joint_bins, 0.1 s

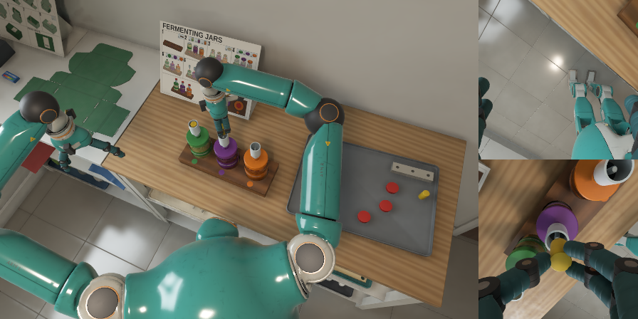R joints 110 48 -73 86 -72 100 58, 473 -92 267, 0 -1 -100, -99 -10 1, 11, tips 0 -15 144, 12 13 146, -12 14 146. L joints 112 80 -69 102 -63 108 -38, 397 272 341, 0 0 -100, 0 -100 0, 126, tips 0 75 145, 12 -74 147, -12 -74 147. Torso joints 482. Base. Camera -80 -97 1088, 46 -3 -89, -19 -98 -7

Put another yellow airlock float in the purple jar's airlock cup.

125 127 127 129 126 125 128 0 128 128 128 128 128 128 128 128 128 128 128 128 128 128 128 128 255 128 128 128 128 128 128 128 128 128 128 128 128 128
